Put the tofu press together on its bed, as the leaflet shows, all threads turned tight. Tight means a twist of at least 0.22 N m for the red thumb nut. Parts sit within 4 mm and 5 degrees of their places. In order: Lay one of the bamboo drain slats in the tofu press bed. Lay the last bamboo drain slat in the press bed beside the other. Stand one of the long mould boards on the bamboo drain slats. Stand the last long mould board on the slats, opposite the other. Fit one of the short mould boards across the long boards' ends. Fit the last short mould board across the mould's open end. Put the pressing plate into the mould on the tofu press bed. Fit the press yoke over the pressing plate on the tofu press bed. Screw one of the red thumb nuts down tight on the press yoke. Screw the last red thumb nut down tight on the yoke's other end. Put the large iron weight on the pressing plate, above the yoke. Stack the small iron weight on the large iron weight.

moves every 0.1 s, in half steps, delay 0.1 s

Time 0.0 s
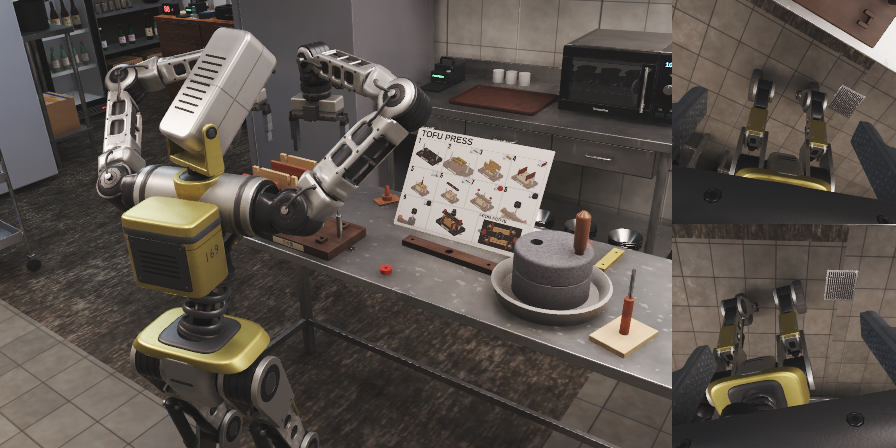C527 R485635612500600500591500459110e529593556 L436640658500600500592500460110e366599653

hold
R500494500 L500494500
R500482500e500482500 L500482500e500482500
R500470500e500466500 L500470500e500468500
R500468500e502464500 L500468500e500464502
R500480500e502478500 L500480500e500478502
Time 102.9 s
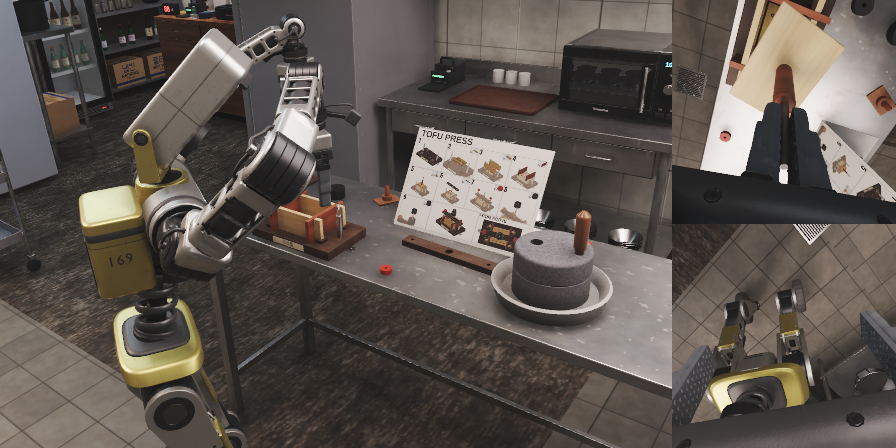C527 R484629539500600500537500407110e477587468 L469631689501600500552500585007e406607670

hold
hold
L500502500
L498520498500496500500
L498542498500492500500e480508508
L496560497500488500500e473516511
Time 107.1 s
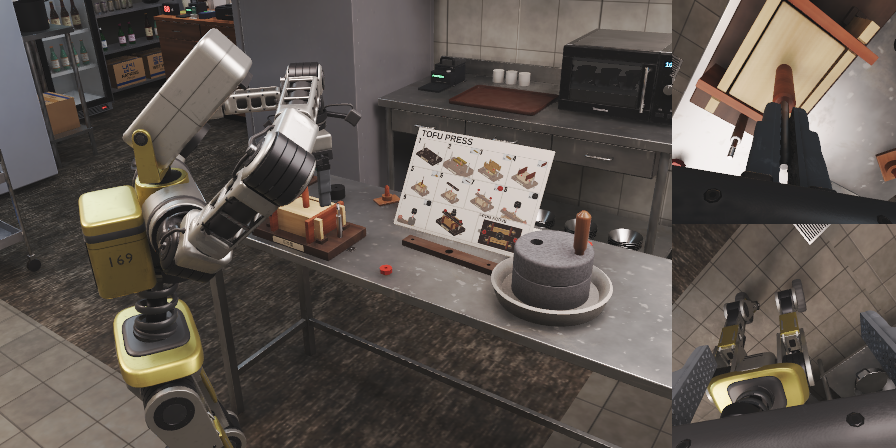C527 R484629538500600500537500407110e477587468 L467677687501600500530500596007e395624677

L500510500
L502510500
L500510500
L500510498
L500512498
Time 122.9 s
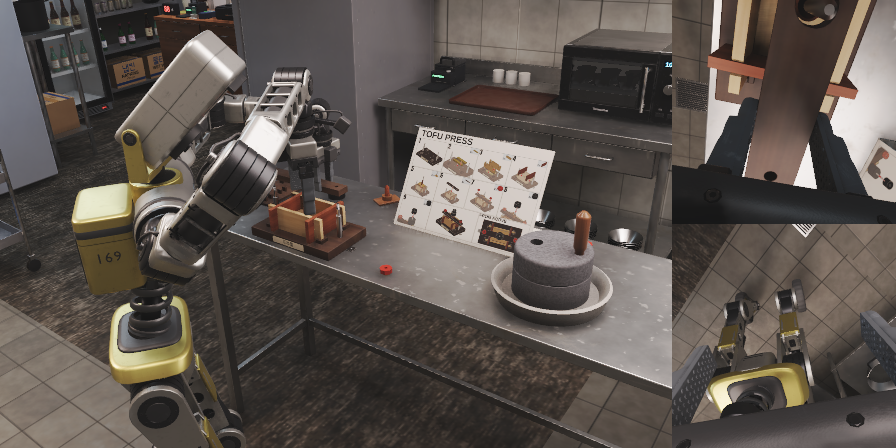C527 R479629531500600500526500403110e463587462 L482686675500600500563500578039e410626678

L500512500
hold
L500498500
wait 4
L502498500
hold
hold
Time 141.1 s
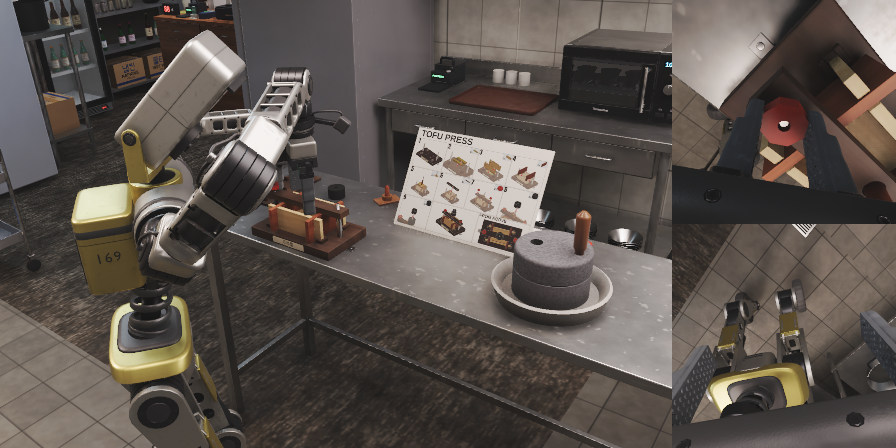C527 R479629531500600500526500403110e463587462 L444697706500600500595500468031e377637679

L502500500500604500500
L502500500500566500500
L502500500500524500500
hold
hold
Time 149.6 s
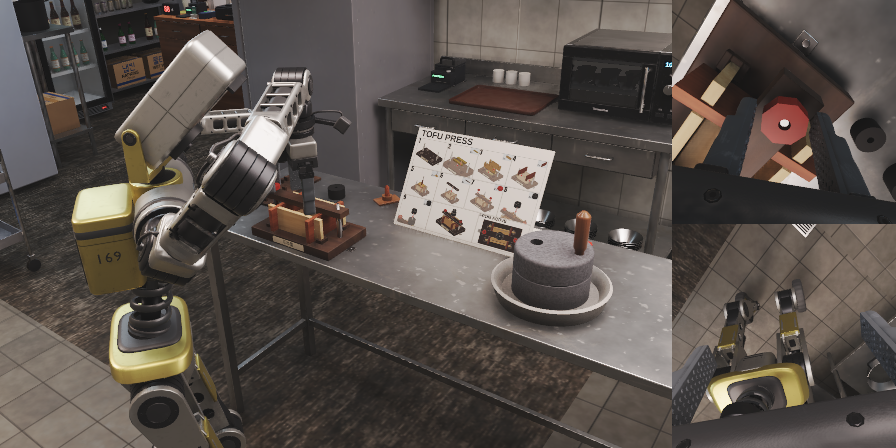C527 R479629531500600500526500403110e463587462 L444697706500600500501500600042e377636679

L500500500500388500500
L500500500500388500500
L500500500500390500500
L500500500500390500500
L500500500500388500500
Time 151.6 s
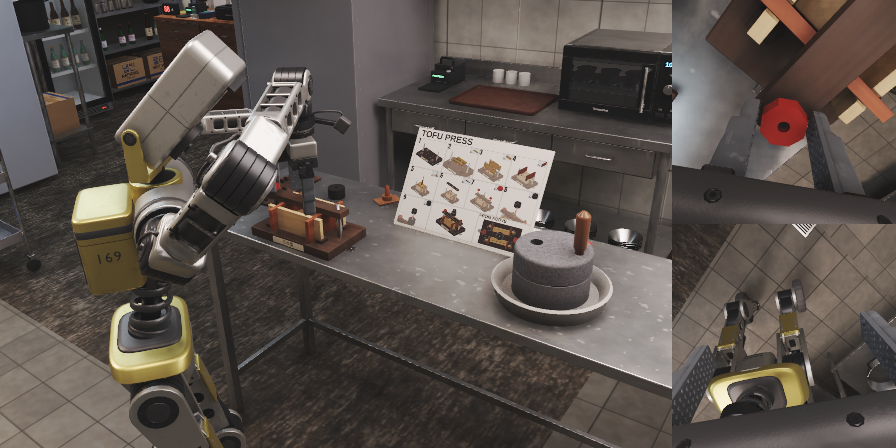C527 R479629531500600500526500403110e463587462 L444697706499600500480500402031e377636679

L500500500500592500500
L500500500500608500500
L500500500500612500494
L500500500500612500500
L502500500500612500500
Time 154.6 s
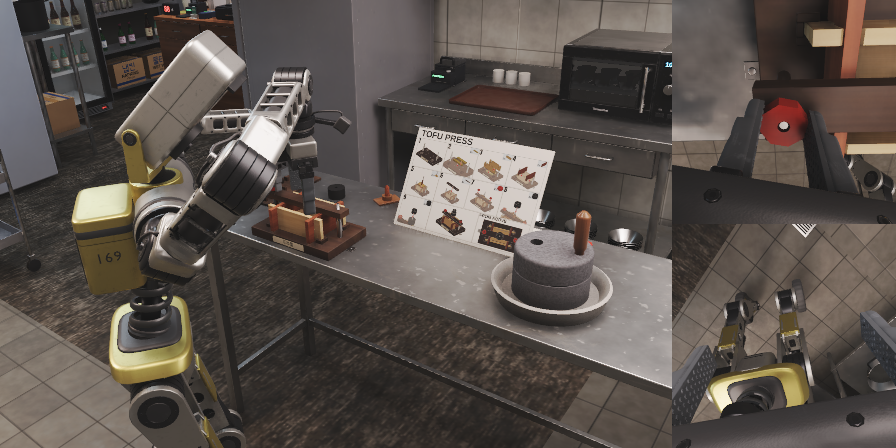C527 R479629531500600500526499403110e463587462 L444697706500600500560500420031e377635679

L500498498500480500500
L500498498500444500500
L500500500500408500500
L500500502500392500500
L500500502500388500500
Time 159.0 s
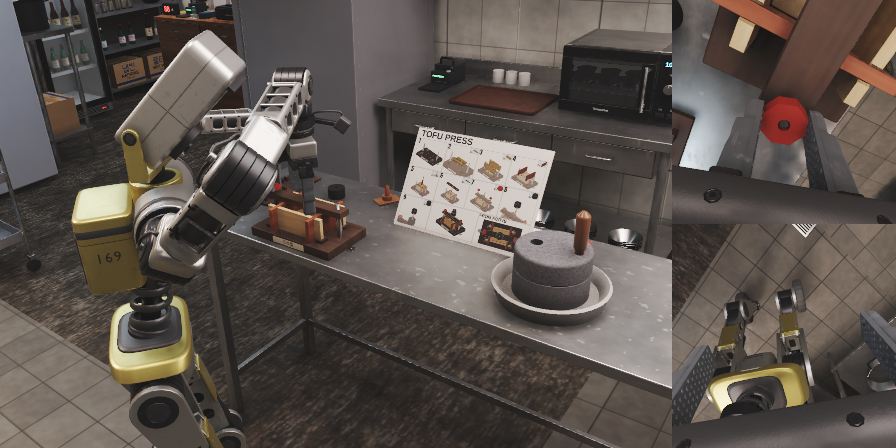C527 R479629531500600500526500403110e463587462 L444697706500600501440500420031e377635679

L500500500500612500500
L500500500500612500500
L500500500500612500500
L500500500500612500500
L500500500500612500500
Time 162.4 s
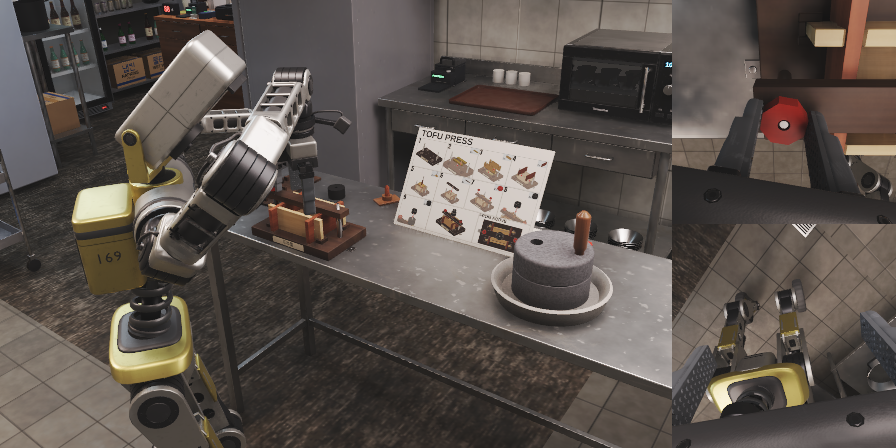C527 R479629531500600500526500403110e463587462 L444696706499600500565501424042e377635679

L500500498500408500500
L500502498500392500500
L500502500500390500500
L500500500500388500500
L500500500500388500500
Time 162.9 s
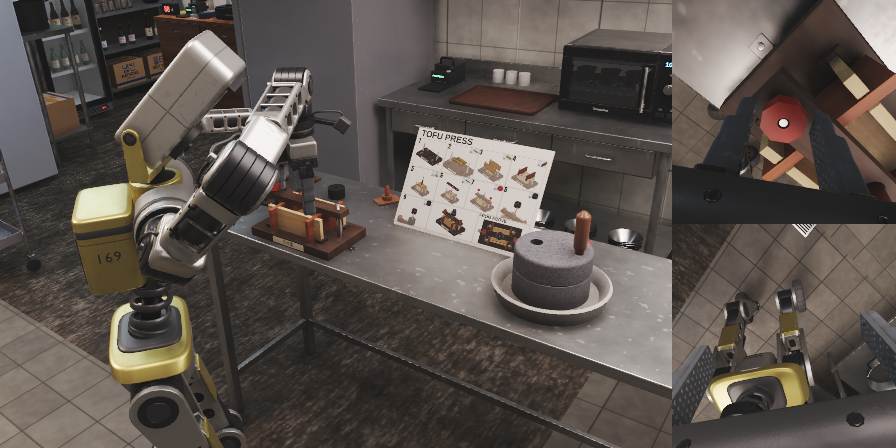C527 R479629531500600500526500403110e463587462 L444696706499600500600501509042e377635679

L500500500500388500500
L500502500500388498500
L500500500500388498500
L500500500500388500500
L500500500500388500500
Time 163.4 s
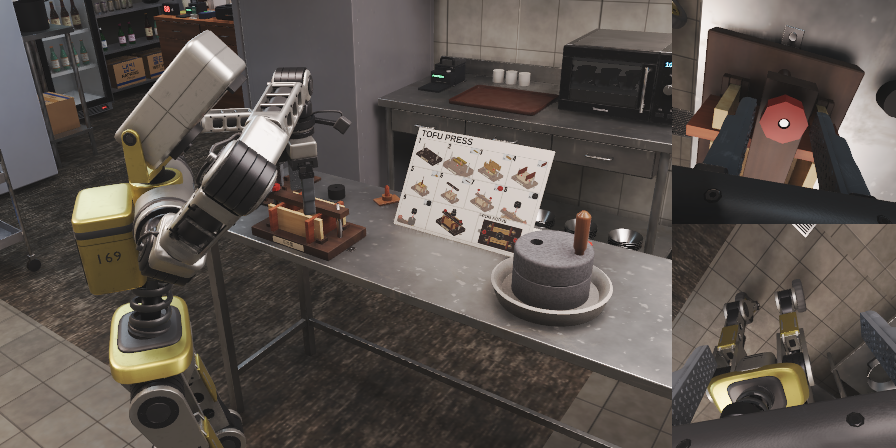C527 R479629531500600500526500403110e463587462 L444696706500600500542500591042e377634679

L500500500500388500500
L500498500500388500500
L500500500500388500500
L500500500500388500500
L500500500500390500500
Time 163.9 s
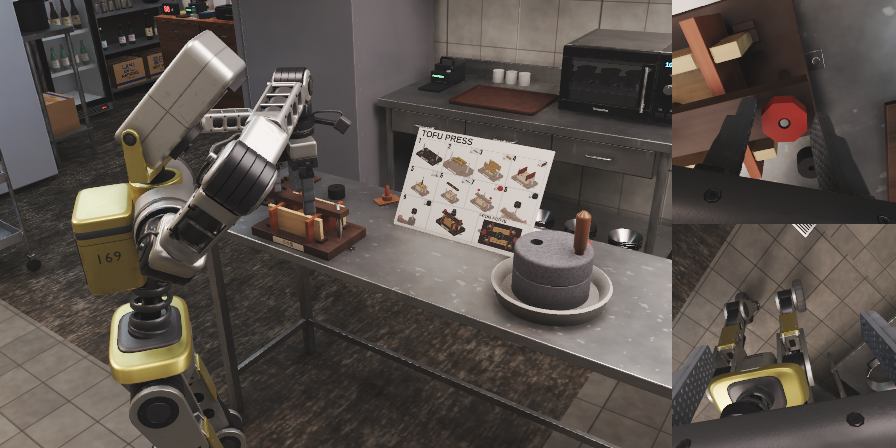C527 R479629531500600500526500403110e463587462 L444696706500600500442500581042e377634679

L500500500500390500500
L500500500500388500500
L500500500500388500500
L500500500500388500500
L500500500500388500500
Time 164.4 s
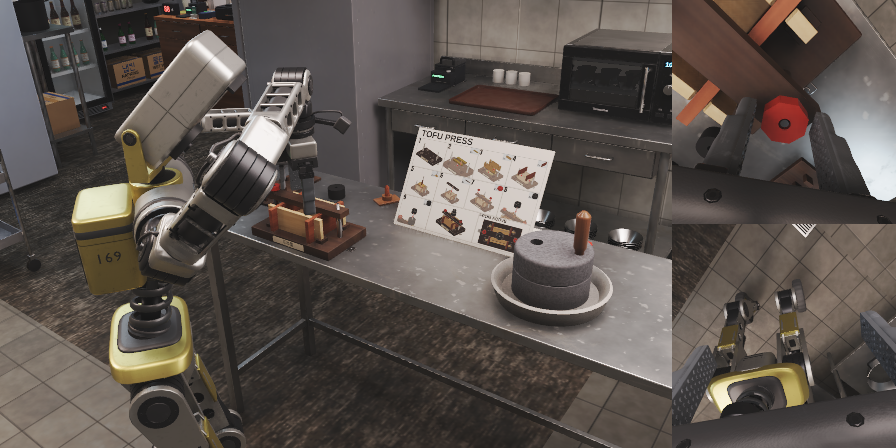C527 R479629531500600500526500403110e463587462 L444696706500600500400500491042e377634679

L500500500500388500500
L500500500500388500500
L500500500500388500500
L500500500500388500500
L500500500500396500500
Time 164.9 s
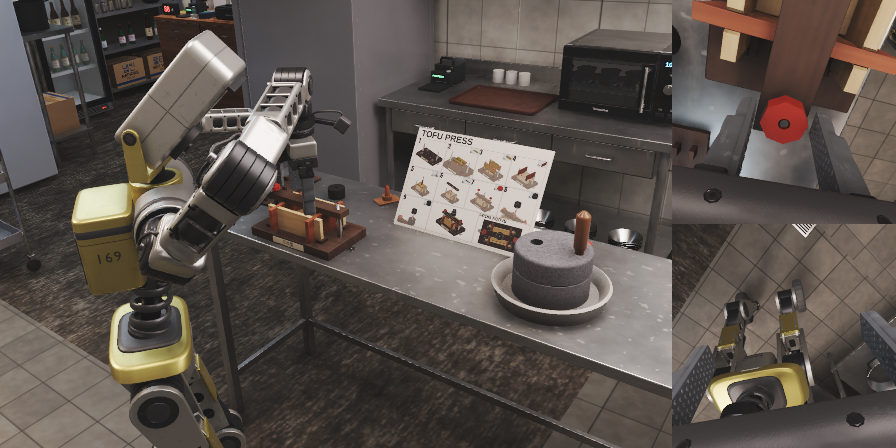C527 R479629531500600500526500403110e463587462 L444696706500600501458501409042e377634679

L500500500500436500500
L500500500500476500500
hold
hold
hold
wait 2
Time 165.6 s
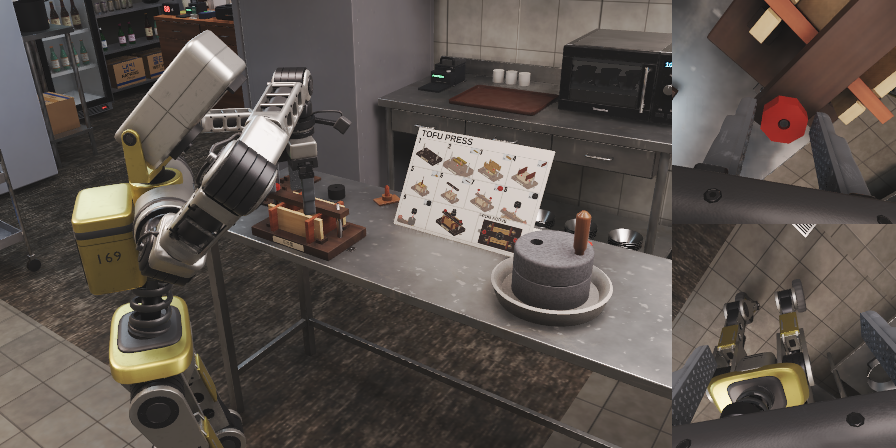C527 R479629531500600500526500403110e463587462 L444696706500600501486501401042e377634679

L500502500
hold
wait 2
L500500500500500500484
hold
hold
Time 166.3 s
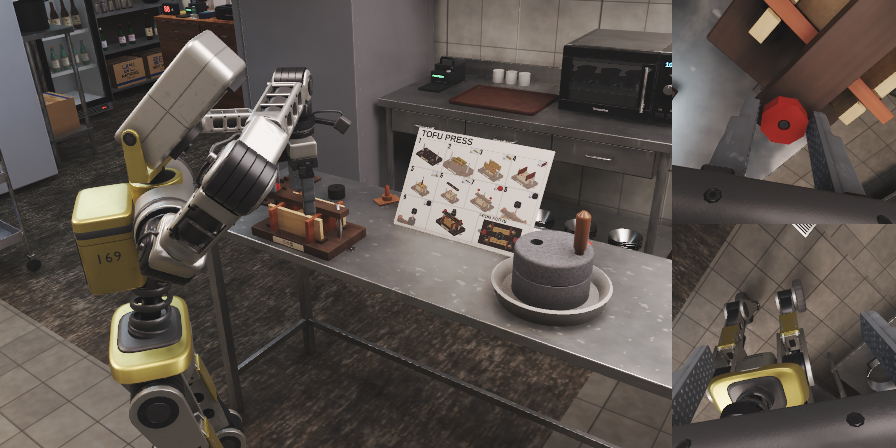C527 R479629531500600500526500403110e463587462 L444697706500600501486501401031e377634679

hold
L500500500500504500500
L500500500500510500494
L500500500500534500500
L500500500500572500500
L500500500500598500500
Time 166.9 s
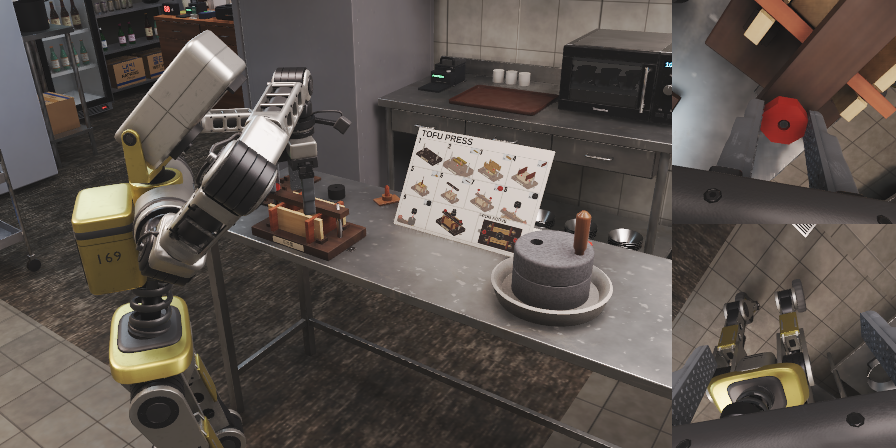C527 R479629531500600500526500403110e463587462 L444697706500600501467501405031e377634679

L500500500500606500500
L500500500500606500500
L500500500500606500500
L500500500500606500500
L500500500500606500500
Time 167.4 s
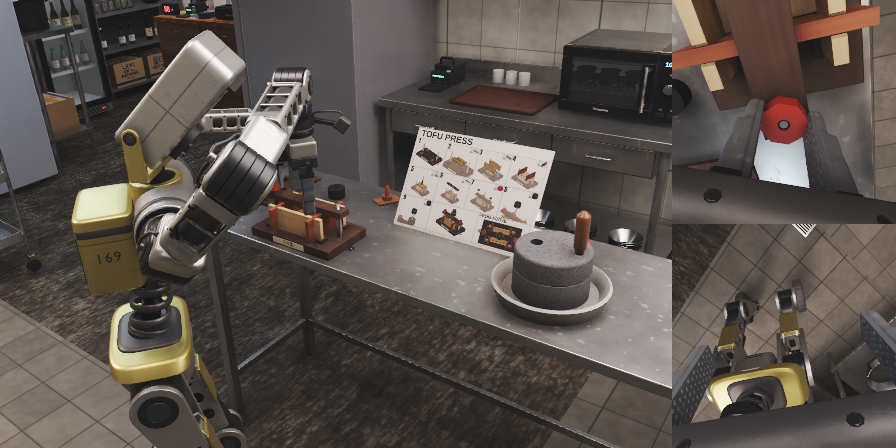C527 R479629531500600500526500403110e463587462 L444697706500600500403500475031e377634679

L500500500500606500500
L500500500500606500500
L502500500500606500500
L502500500500606500500
L502500500500606500500
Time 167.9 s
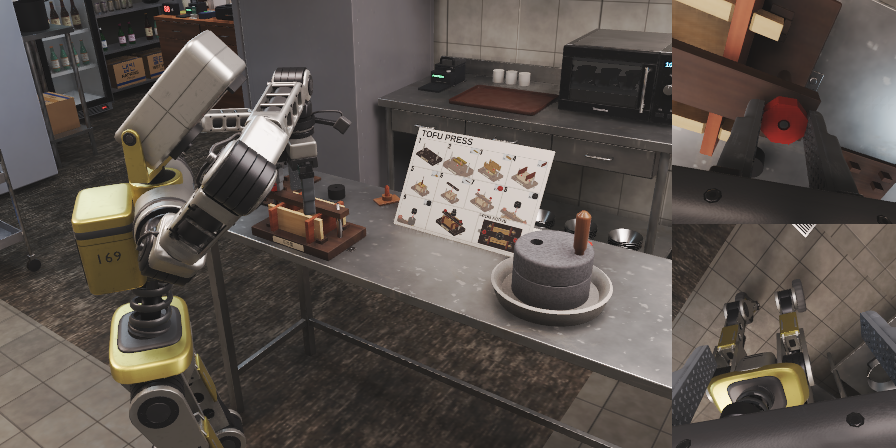C527 R479629531500600500526500403110e463587462 L444697706500600500426500567031e377634679

L502500500500606500500
L502498500500606498500
L502498500500606498500
L502498500500608500500
L502498500500608500500
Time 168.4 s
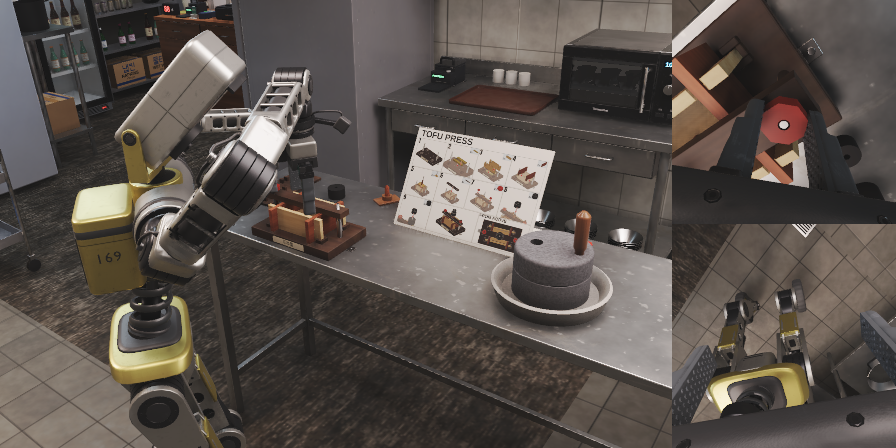C527 R479629531500600500526500403110e463587462 L443697706500600500515500599031e377634679

L502498498500606498500
L502498498500606498500
L500498498500592500500
L500498498500568500500
L500498498500550500500
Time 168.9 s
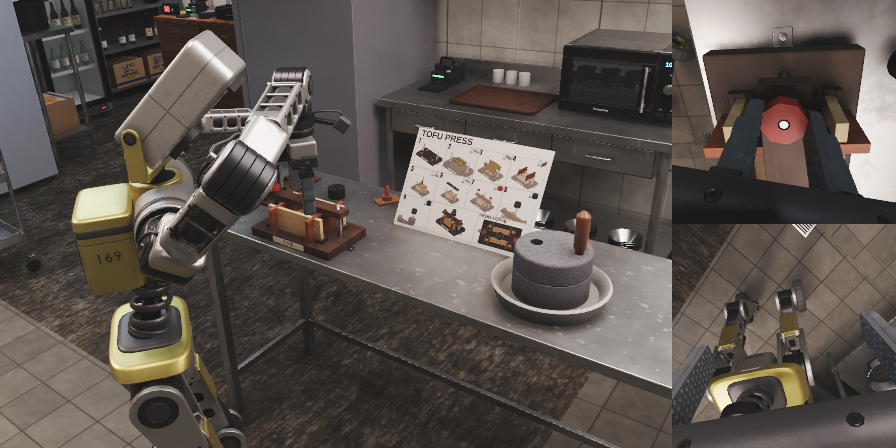C527 R479629531500600500526499403110e463587462 L444697706500600500588500548031e377634679

L500498498500544500500
L500498498500544500500
L500498498500544500500
L500498498500544500500
L500498498500546500500
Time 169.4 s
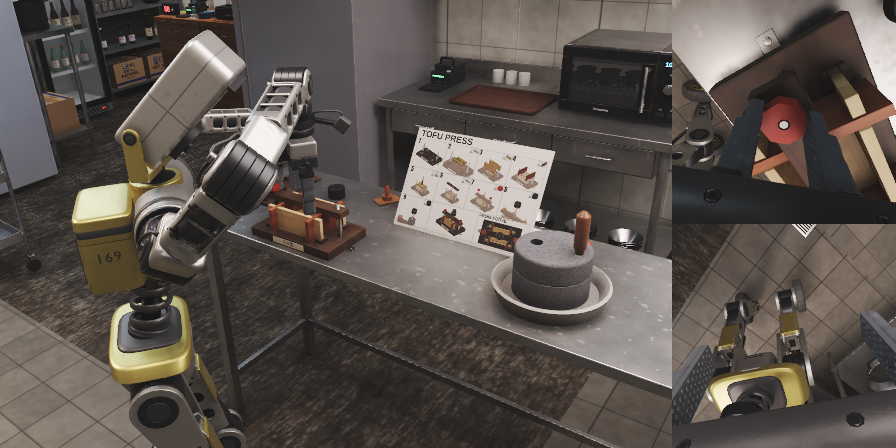C527 R479629531500600500526499403110e463587462 L444697706500600500600500508031e377634679

L500498498500538500500
L500498498500526500500
L500500500500500500500
hold
hold
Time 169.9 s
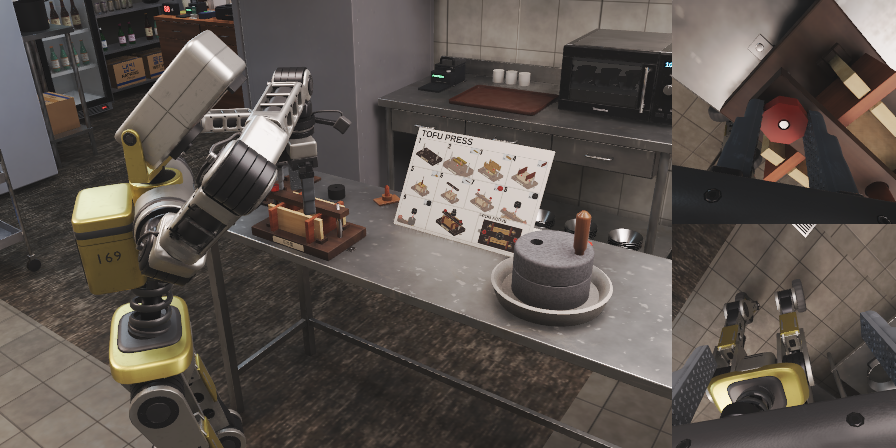C527 R479629531500600500526500403110e463587462 L444697706500600500599500489031e377634679

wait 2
L500500500500500500500
L500500500500514500500
L500500500500530500500
L500500500500538500500
L500500500500538500500
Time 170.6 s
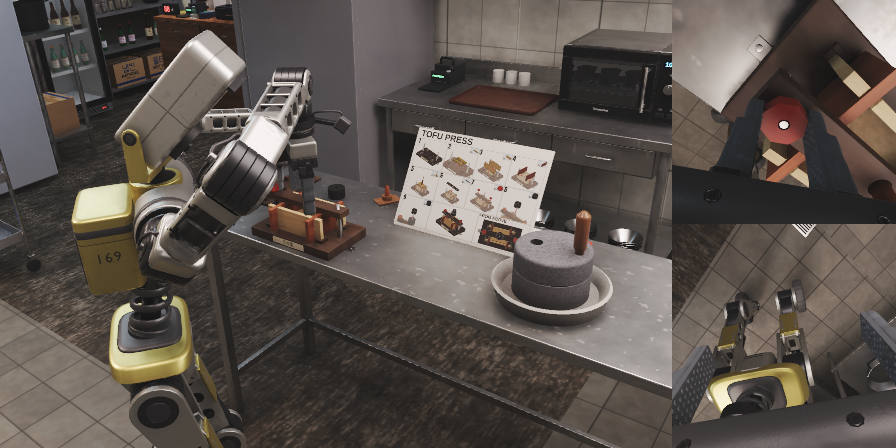C527 R479629531500600500526500403110e463587462 L444697706500600500597500477031e377634679

L500500500500526500500
hold
hold
L500500500500502500522
hold
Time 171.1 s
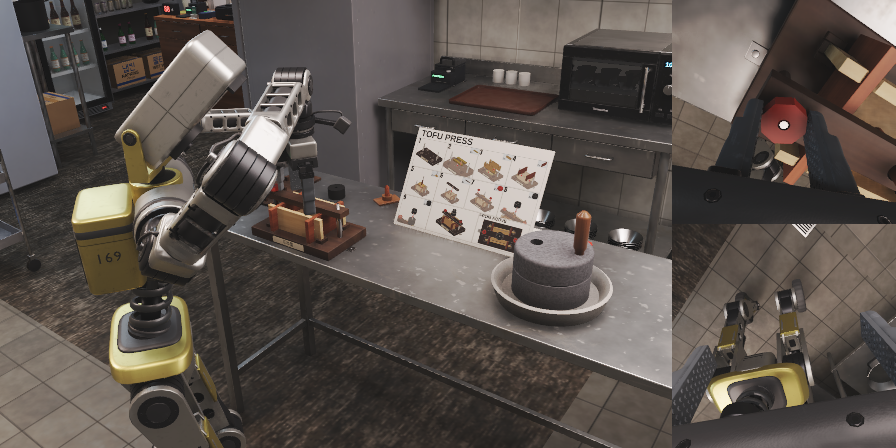C527 R479629531500600500526500403110e463587462 L444697706500600500593500464032e377634679

hold
hold
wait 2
L500496500
L500480500500498500500
L500462500500494500500
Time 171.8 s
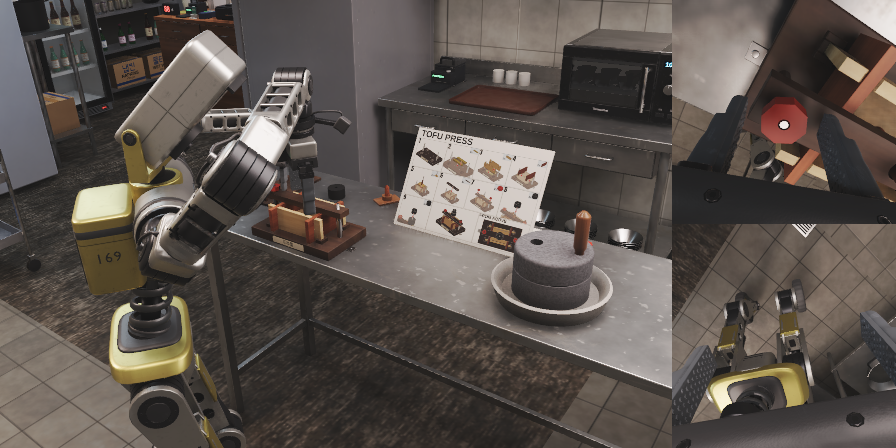C527 R479629531500600500526500403110e463587462 L444696706500600500593500463054e377634679

L500450500500488500500
L500446500500482500500
L500450500500478500500
L500460500500480500500
L500476500
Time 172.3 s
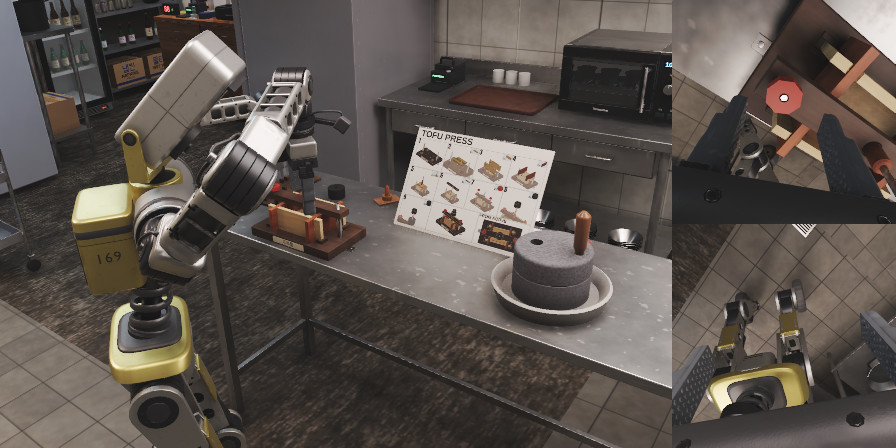C527 R479629531500600500526500403110e463587462 L444683706500600500597500477054e377633679

hold
hold
hold
B502500498
B508500492
B517500483
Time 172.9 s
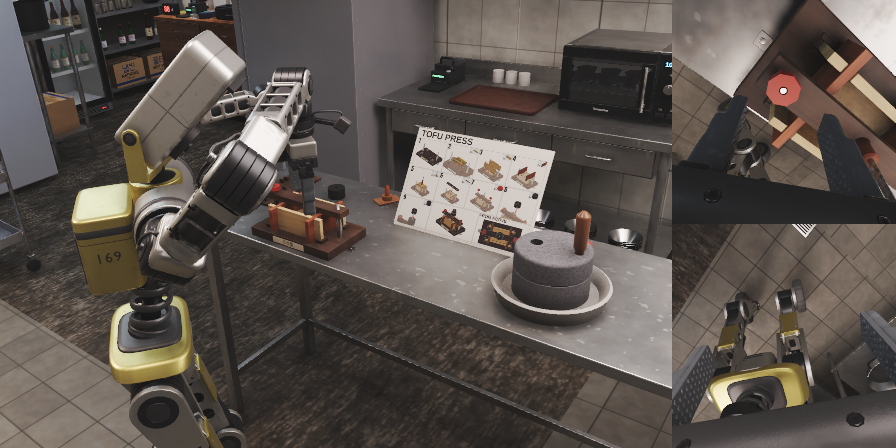C527 R479628531500600500525500403110e464587461 L445681706500600500598500479054e379633680

B527499473
L504502499 B536499465
B544498458
R502500498 L504500499 B550498451
B556497444
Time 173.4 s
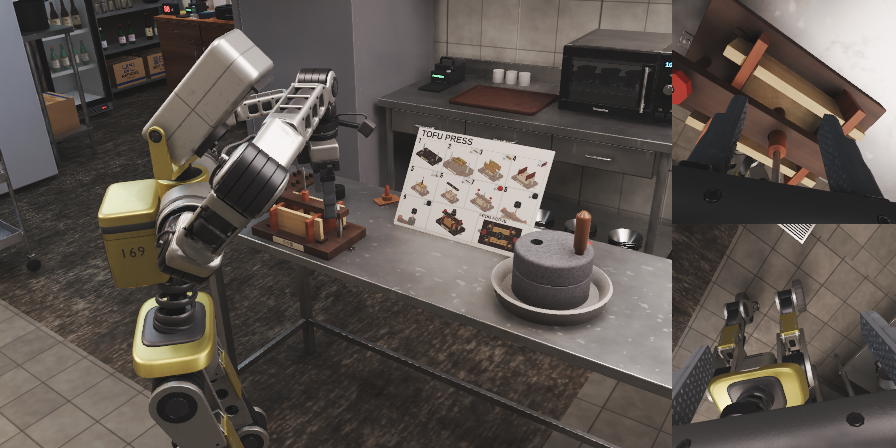C527 R494628524500600500513499401110e471587456 L482681702500600500594500467054e418633684

B561497439
B565496436
B567496433
B569496432
B569496432
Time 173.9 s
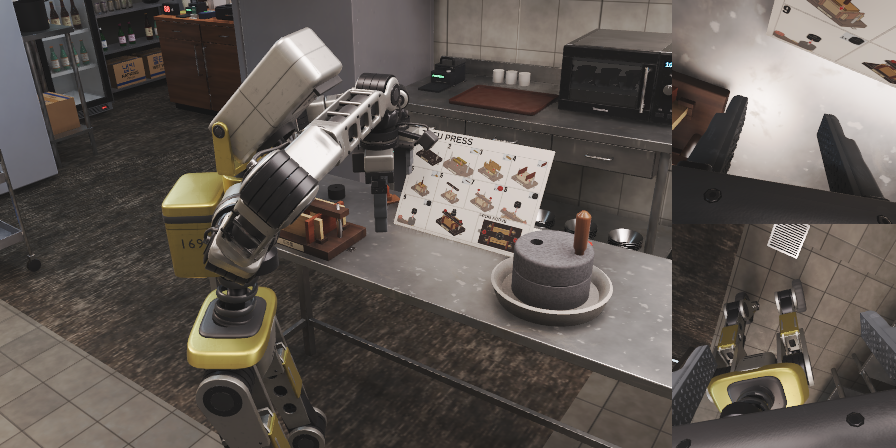C527 R519628506500600500489500401110e481587446 L550681682500600500584500445054e486634680

B568495433
L500500498 B565495435
B561496439
B556497444
R498500502 B551498449
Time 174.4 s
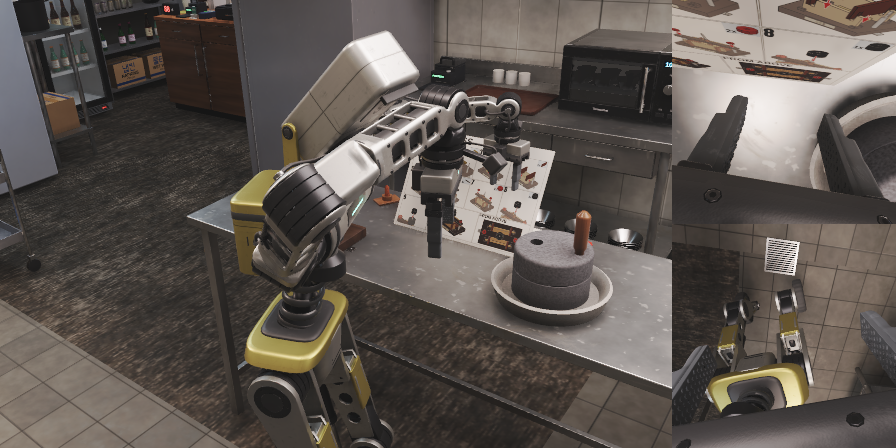C527 R541629482500600500465500406110e488587433 L613681645500600500568500427054e548634659

B544498456
L498498502 B536499464
B528499472
B519500481
L498500502 B510500490
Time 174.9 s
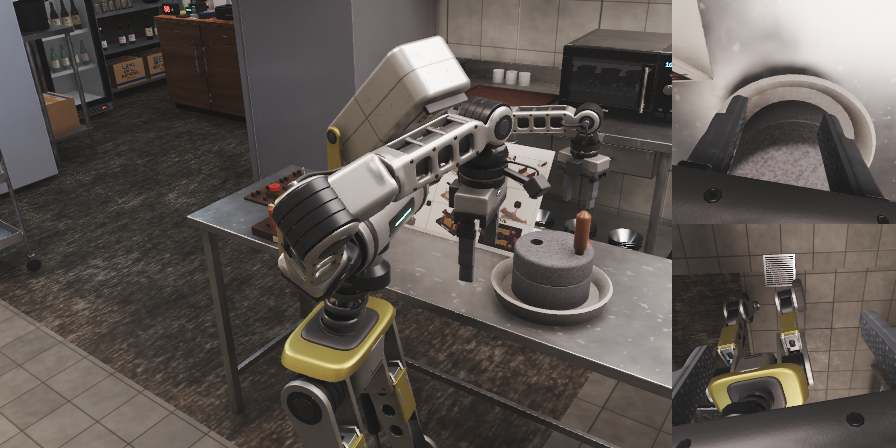C527 R550629466500600500452500412110e491587426 L645681617500600500557500418054e579634643

L497500504500498500500
hold
R500500502
hold
hold
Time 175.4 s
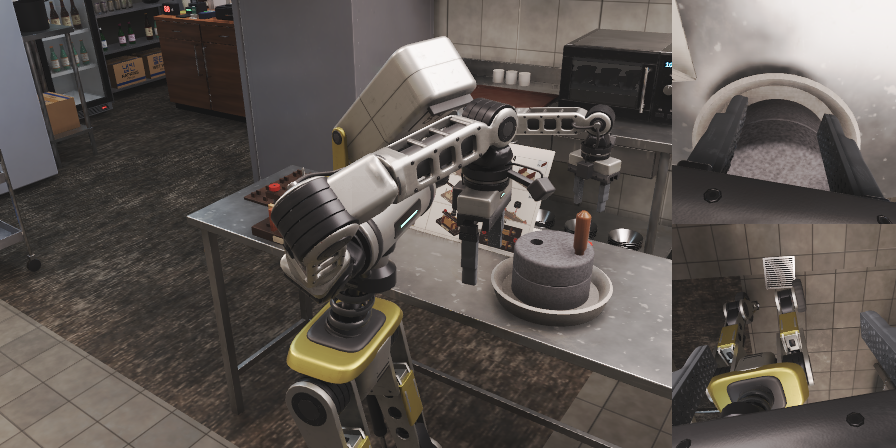C527 R550629465500600500451500413110e491587426 L646681615500600500557500418054e580633642

hold
hold
L505516513500488500500
L511532525500478500500
L515544536500470500500
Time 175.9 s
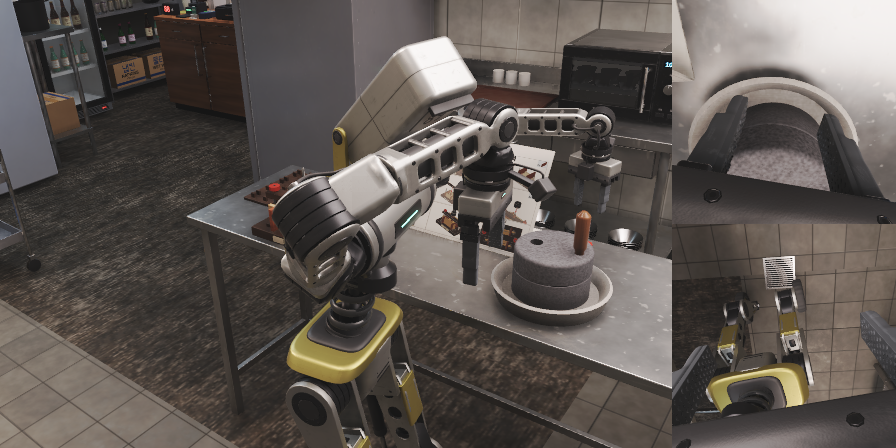C527 R550629465500600500451500413110e491587426 L648684618500600500563500423054e580633642

L518550541500466500500
L520554543500464500500
L520554543500464500500
L519554545500464500500
L521554545500464498500
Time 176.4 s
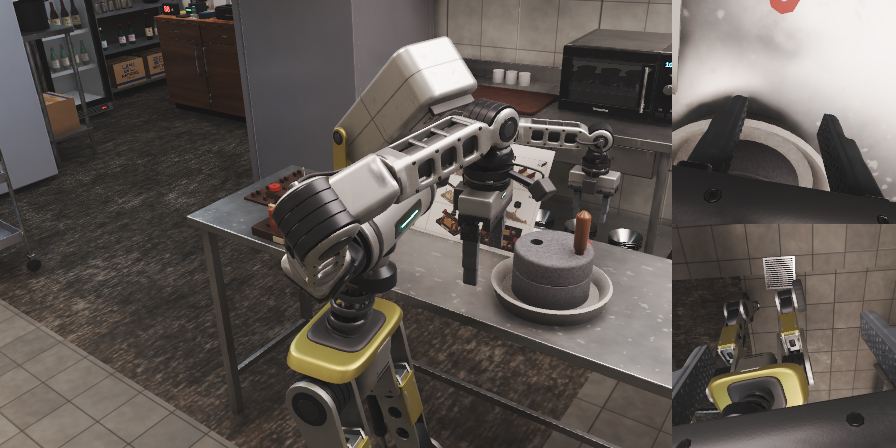C527 R550629465500600500451500413110e491587426 L653699629499600500585500448054e582638641

L520552543500464498500
L517548538502468500500
L515540534502472500500
L514534530500476500500
L511528525500480498500
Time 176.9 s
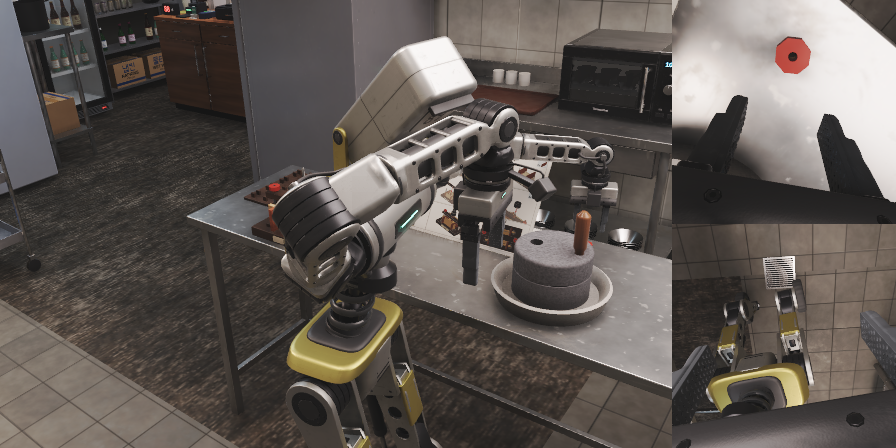C527 R550629465500600500451500413110e491587426 L657711639499600500597500475054e586648637

L509522518500486498500
L504512509500492500500
hold
L500500500
hold
L502502500
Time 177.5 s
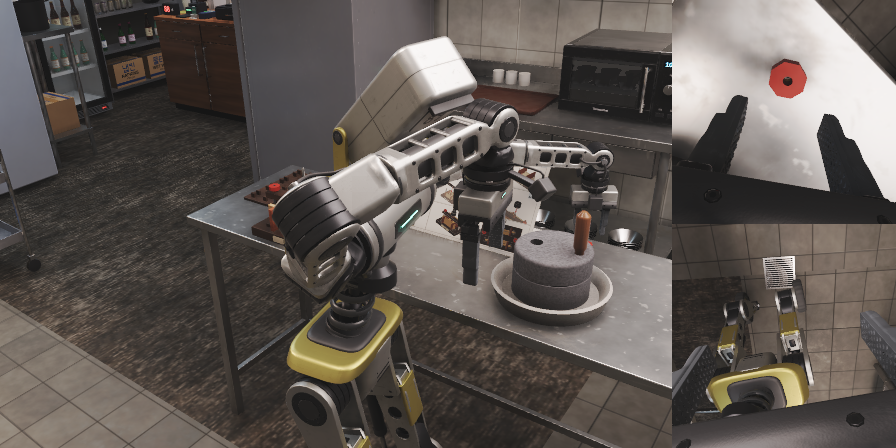C527 R550629465500600500451500413110e491587426 L659714642500600500598500482054e587650635

L501516506
L501530513500498500500
L501538515
L503536513
L502530509
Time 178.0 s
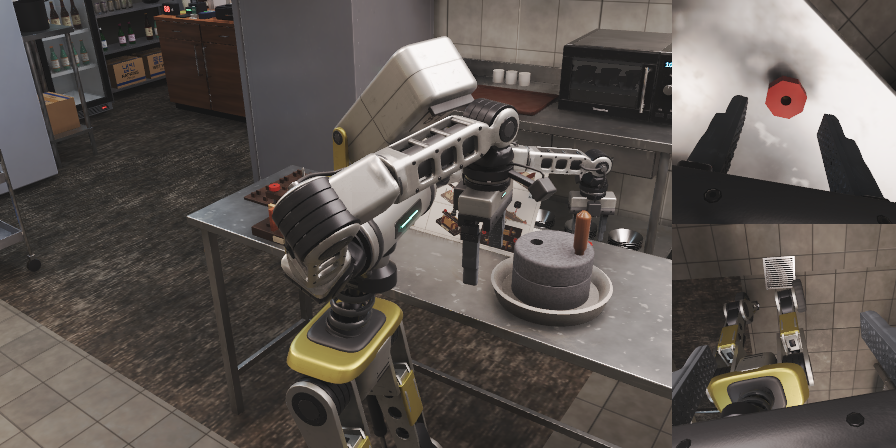C527 R550629465500600500451500413110e491587426 L659722645500600500598500482054e589654633

L501524504
L500522502
L500520500
L500512502
hold
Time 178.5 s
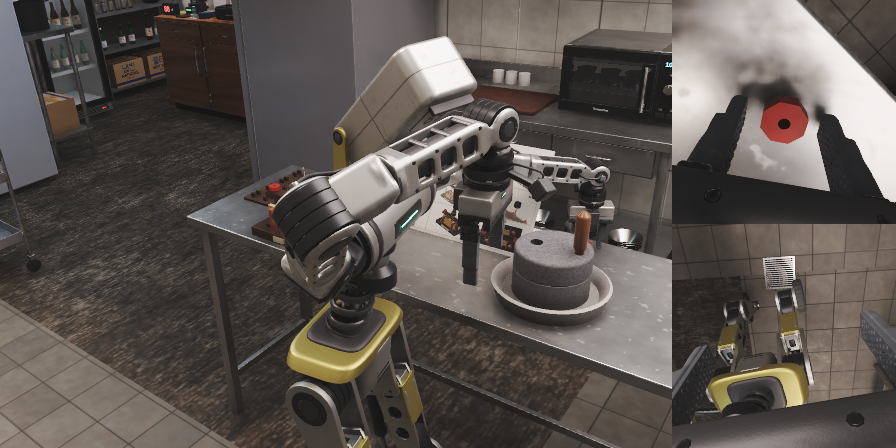C527 R550629465500600500451500413110e491587426 L659727645500600500598500482054e590657631

hold
L500500500
L500500500502500500465
hold
hold
hold
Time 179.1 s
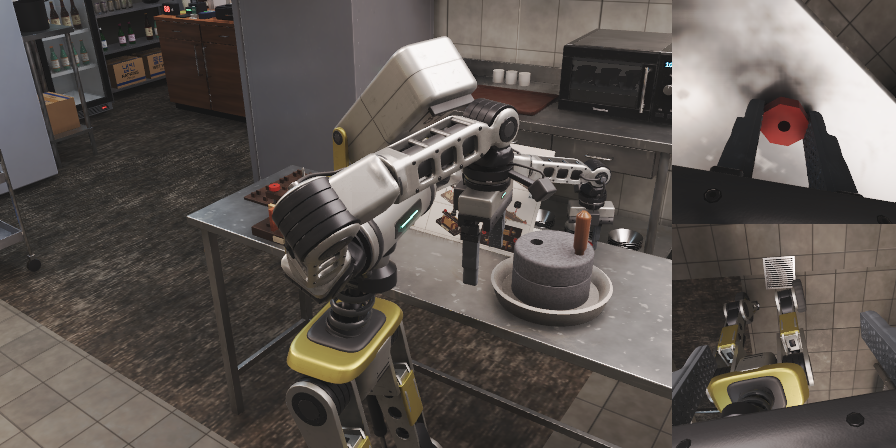C527 R550629465500600500451500413110e491587426 L659727645500600501598500482031e590657631

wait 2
L500496500
L500478500498496500500
L500456500498488500500
L500440500500476500500
L500432498500468500500
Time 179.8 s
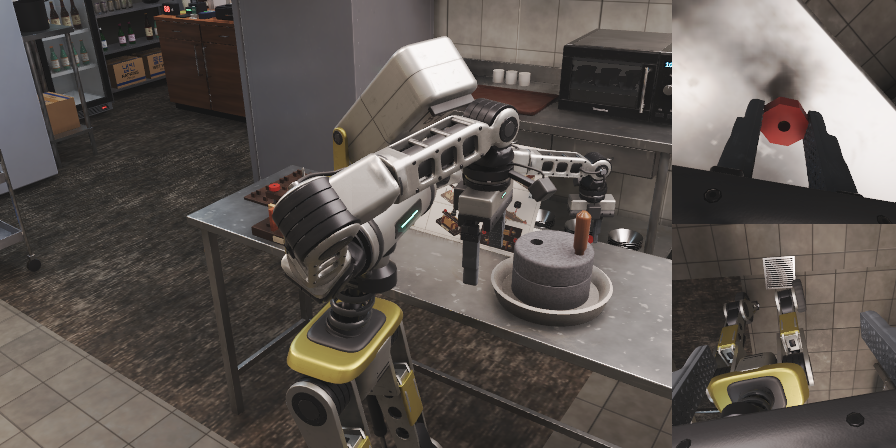C527 R550629465500600500451500413110e491587426 L659719645500600500600500492031e589653633

L500428500500464500500
L500428500500462500500
L500434498500462500500
L498440498500462500500
L495448493500462500500
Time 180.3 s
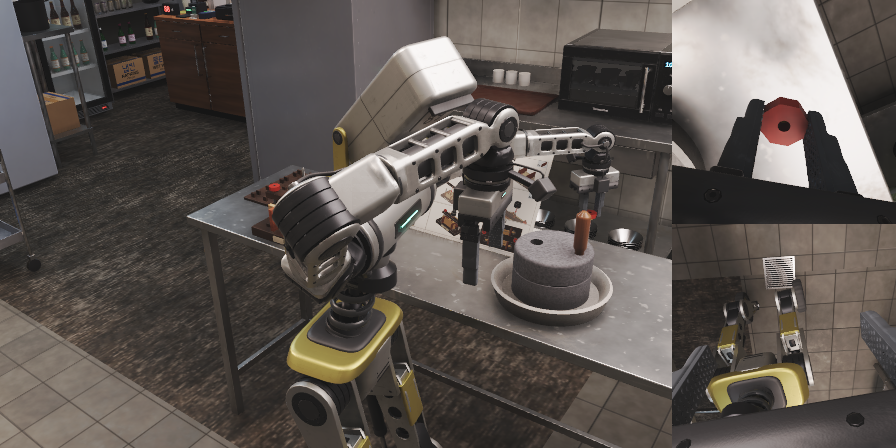C527 R550629465500600500451500413110e491587426 L659700645500600500596500527031e587646636

L493454486500462500500
L490458480498462500500
L489462475498462500500
L486468470500462502500
L483472466500462502500
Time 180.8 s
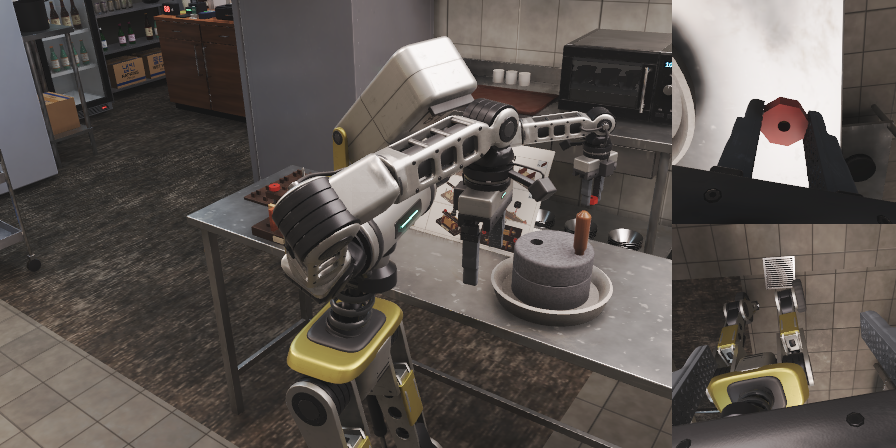C527 R550629465500600500451500413110e491587426 L656689639500600500581500559031e584641639

L478476459500462500500
L477478454500462500500
L474482448500460500500
L473486443498460500500
L468490438498462500500
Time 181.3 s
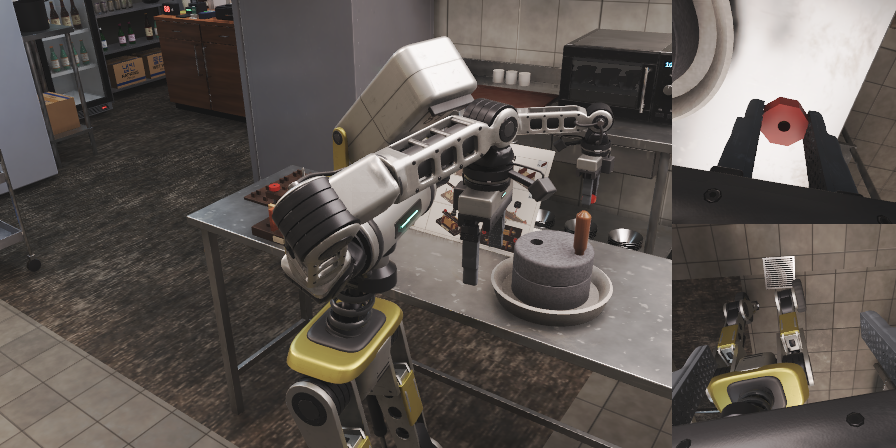C527 R550629465500600500451499413110e491587426 L650684626500600500554500584031e579633643

L467492434498462500500
L468494436500464502500
L471498441500468502500
L474500448500470500500
L478500459500474500500
